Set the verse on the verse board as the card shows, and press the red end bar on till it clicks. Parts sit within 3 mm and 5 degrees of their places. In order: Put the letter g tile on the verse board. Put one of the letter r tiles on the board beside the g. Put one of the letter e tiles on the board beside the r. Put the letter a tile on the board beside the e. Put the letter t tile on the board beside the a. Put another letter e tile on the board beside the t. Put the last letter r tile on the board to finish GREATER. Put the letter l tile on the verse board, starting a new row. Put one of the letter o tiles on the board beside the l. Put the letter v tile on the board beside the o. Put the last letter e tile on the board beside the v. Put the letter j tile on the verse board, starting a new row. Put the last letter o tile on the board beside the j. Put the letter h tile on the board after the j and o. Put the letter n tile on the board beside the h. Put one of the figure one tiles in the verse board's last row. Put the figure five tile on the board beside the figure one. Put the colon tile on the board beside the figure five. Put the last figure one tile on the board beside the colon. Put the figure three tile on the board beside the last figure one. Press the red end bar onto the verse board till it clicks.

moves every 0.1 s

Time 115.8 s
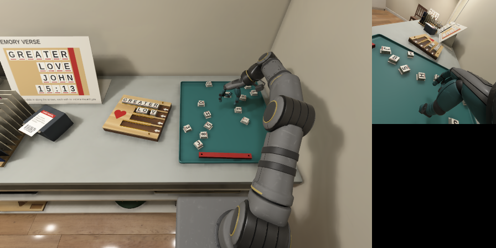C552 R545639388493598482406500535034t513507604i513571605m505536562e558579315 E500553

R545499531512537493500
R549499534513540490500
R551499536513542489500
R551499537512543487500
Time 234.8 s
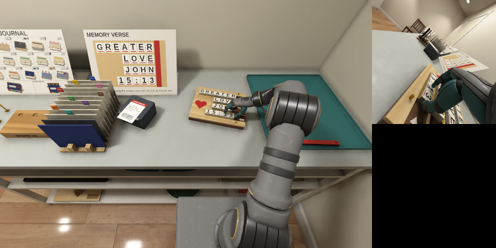C553 R548649379471595507407470522023t513514605i513564606m505537562e554573313 E500553

R504484499500501500500
R508479498500503500500t500499500
R515478495499507499500
R529482491499514498500
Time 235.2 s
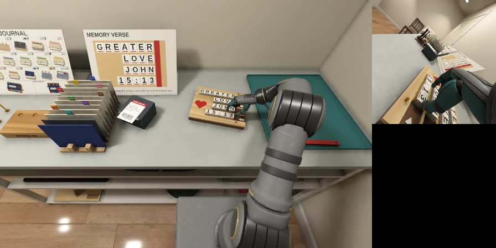C553 R550643378472596508408470525024t513514605i513564606m505537562e554570311 E500553

R543489485499521498500
R558495481499528497500
R569498476498533497500
R576500474497536497500
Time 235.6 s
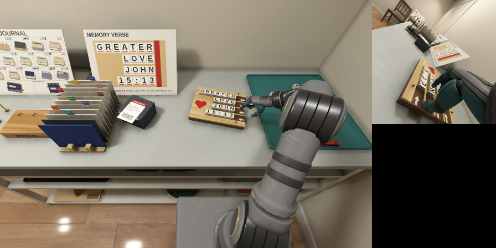C553 R566640373477596514417473549024t513514605i513564606m505537562e557564304 E500553

R579500473497538497500
R580500473497539497500
R580500473497539497500
R580499474496539497500
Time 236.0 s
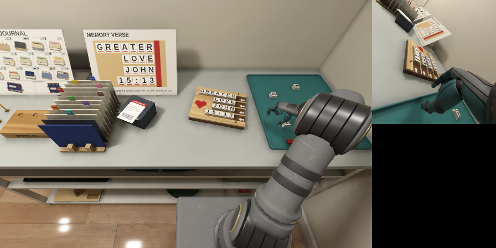C552 R591641365487597518443478579024t513514605i513564606m505537562e560561298 E500553

R580500474496539498500e509500494
R578501475496538498500
R574504476496536498500
R564509480496531499500
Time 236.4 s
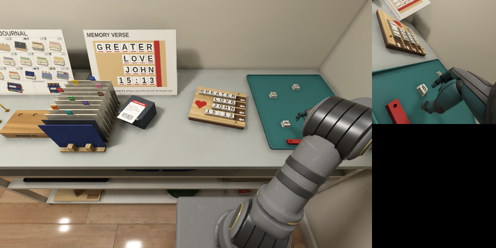C552 R613641358495598518475482595024t513514605i513564606m505537562e564562297 E500553

R552513484497525499500
R537515491498517499500
R524514497499511499500
R513511501
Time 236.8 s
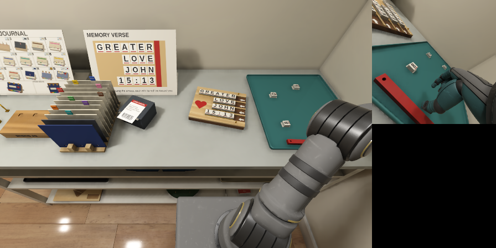C552 R630645353500599515502485599024t513514605i513564606m505537562e568565298 E500553

R506507502
R503503502
hold
hold
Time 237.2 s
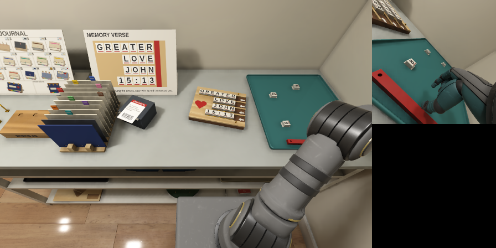C552 R632647354500599515504485599024t513514605i513564606m505537562e569567299 E500553

hold
R496507500
R493513499
R493516499
R495514499
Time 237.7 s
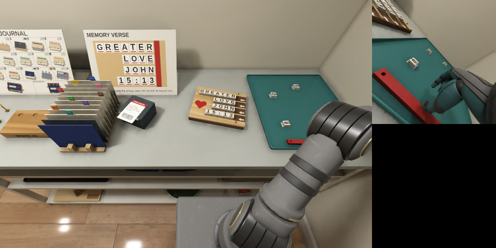C552 R631650353501599515504485599024t513514605i513564606m505537562e569567299 E500553

R498511500
R499507501
R500504501
hold
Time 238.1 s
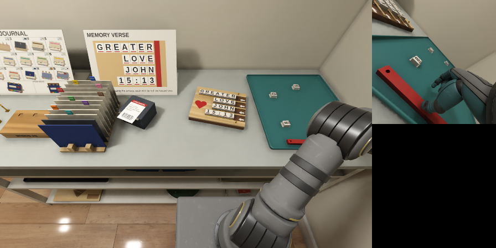C552 R630653353501599515504485599024t513514604i513564606m505537562e570568300 E500553

hold
Rt500501500
hold
R500501503
R500501505
R500501511
R500501515
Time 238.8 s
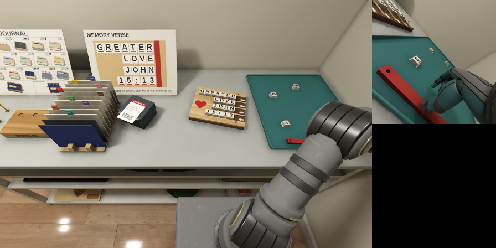C552 R630653354501599515504485599024t513514604i513564606m505537562e570568300 E500553

R500501516
R500501515
R500501512
R500501509
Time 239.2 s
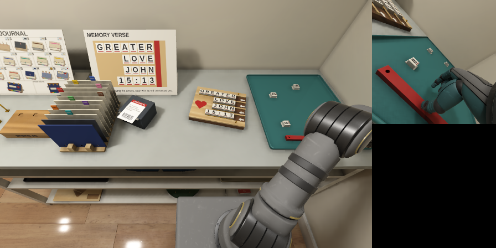C552 R630653358500599515504485599024t513514604i513564606m505537562e570569302 E500553

R500499505
R500496503
R500491501
R500487501
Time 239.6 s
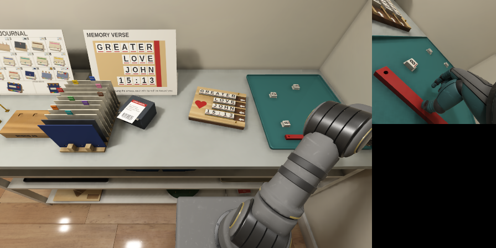C552 R630652360500599515504485599023t513515604i513564606m505537562e570569302 E500553

R500489500
hold
Rt500499500
hold
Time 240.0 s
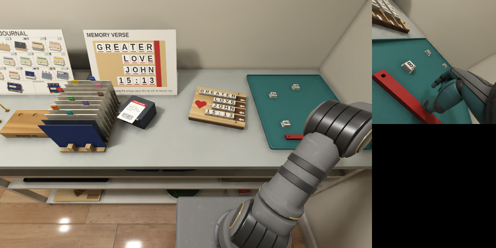C552 R630649360501599515504485599023t513515604i513564606m505537562e569568301 E500553

hold
R500492495497500500500t500502500i500497500
R501486490495500500500t500506499i500493499m500500499
R502486482491500500500t500501500i500498500m501500500
R504492477488500500500t500505499i500494499m500500499
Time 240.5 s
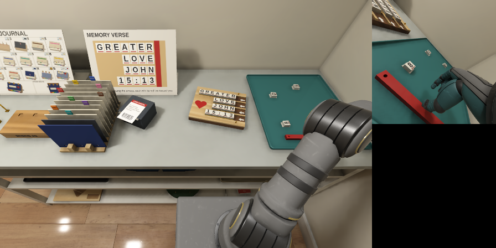C552 R630647358500599512504488599019t513517604i513560605m505537562e568567300 E500553

R505500479489500500500t500500501i500501500m500500501
R504505486492500500500i500501500
R503506494
R502505499
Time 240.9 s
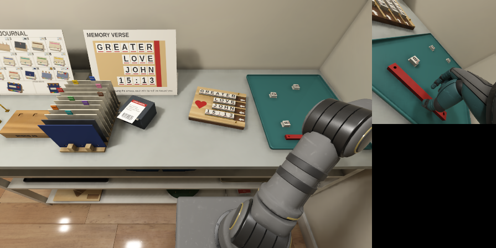C552 R632647351500600501504499600019t513518605i513560605m505537562e567567300 E500553

R502503500499500500500
R501501501
hold
hold
R498504502500499500500
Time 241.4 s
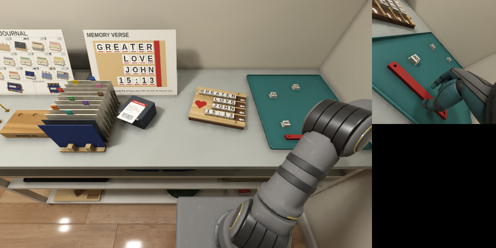C552 R632647352500600500504500600019t513517605i513561605m505537563e568567301 E500553

R496508504
R495511506500498501500
R495511506
R495511506500498501500
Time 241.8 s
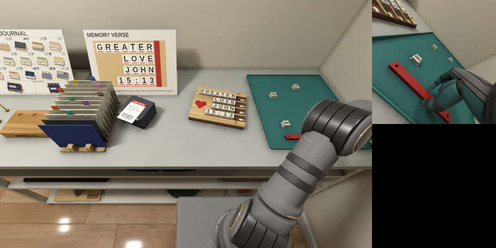C552 R631650353500600500503500600019t513517605i513561605m505537563e568568302 E500553

R496510505499498500500
R497511504e500506506
R498512502e501507506
R499511501
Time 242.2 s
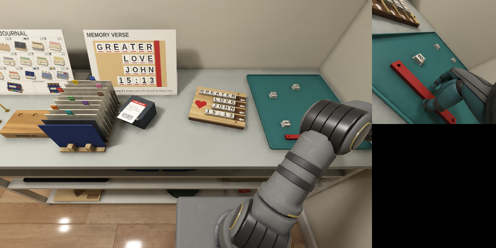C552 R630654354500600499501501600019t513517605i513561605m505537563e569570303 E500553

R500509500
hold
hold
hold
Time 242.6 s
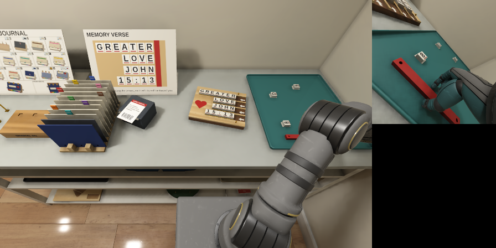C552 R630656354500600499501501600019t513517605i513561605m505537563e569571304 E500553

hold
Rt500505499i500498500
Rt500507499i500495500
hold
Rt500504500i500495500
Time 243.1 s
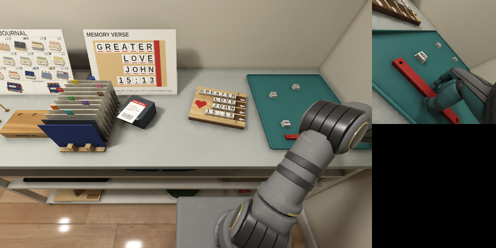C552 R630656354500600499501501600011t513523604i513557605m505537563e569571304 E500553

Rt500503500i500495500
R500497500t500503500i500495500
R500490500t500501500i500499500
R499481501t501509497i502490497m500500499
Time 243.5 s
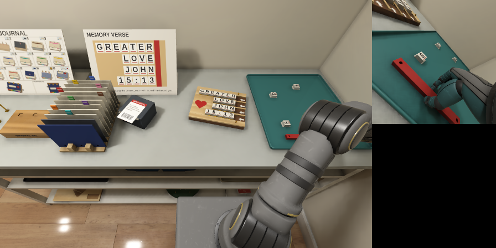C553 R630654354500600499501501600009t513524605i513554606m505537563e569571304 E500553

R494474504500504500500t502520493i503480492m500500497
R488471508500509501500t503528488i505473487
R475472515498518502500m500500497
R464474523497527502500t503527488i505473487m500500497
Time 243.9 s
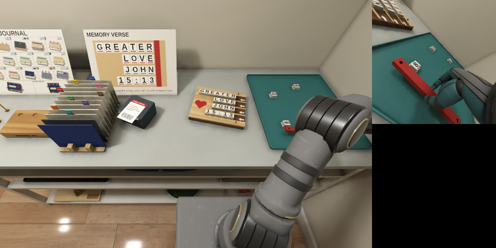C552 R626646357499600499512502599006t513526604i513552605m505537559e564566302 E500553

R449478531495536501500
R440482536494544501500m500500497e430484504
R433488539495548499500e418498514
R431492541496550498500
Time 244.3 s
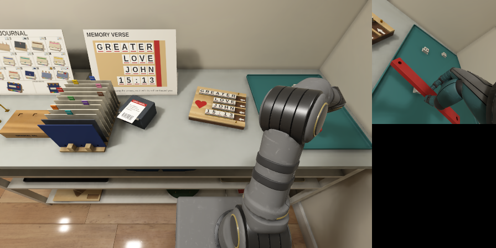C552 R607641367495600493555509583006t513527604i514553605m505537556e544560303 E500553

R429494541497551496500m500500498
R428494541498551494500
R427495540500551493500
R426496539501551492500m500500498
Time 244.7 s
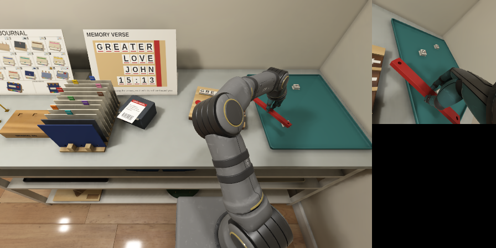C553 R588640378495600493587508548006t513527604i514553605m505537555e515574312 E500553

R428499537502550494500
R432502534503548495500
R442506528503541496500
R454510521503534497500
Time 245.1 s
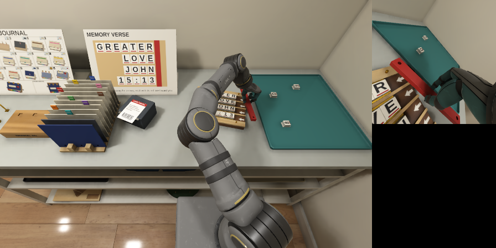C553 R567640389499600498600501499006t513527604i514553605m505537553e506592318 E500553

R470513513502524499500
R483514506502515500500
R493511502
R498507500
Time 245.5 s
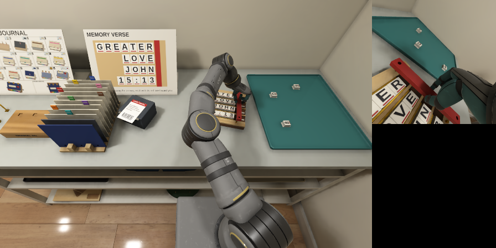C553 R559644393500600500597500478006t513527604i514553605m505537553e508598321 E500553

hold
hold
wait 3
R501500500500501500500
R502500499
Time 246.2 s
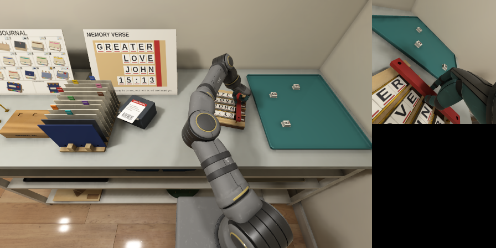C553 R559645393500600501597500477006t513527604i514553605m505537553e508599321 E500553

hold
hold
R501499500
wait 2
R500501499500501500500
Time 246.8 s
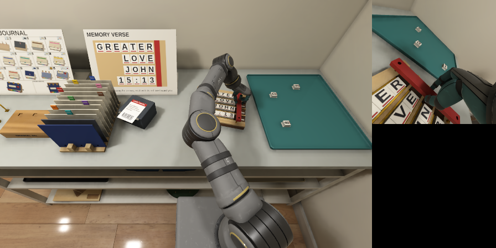C553 R559645393500600501597500476006t513527604i514553605m505537553e508599321 E500553

R499503499500503499500
R499505499
R499506499t504527488m500501499
R500505499
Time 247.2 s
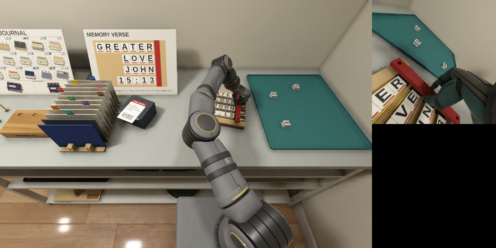C553 R559646392501600500596499474006t513527604i514553605m505537553e508599321 E500553

R500505500
R501505500e498506500
R501505500
R501505500
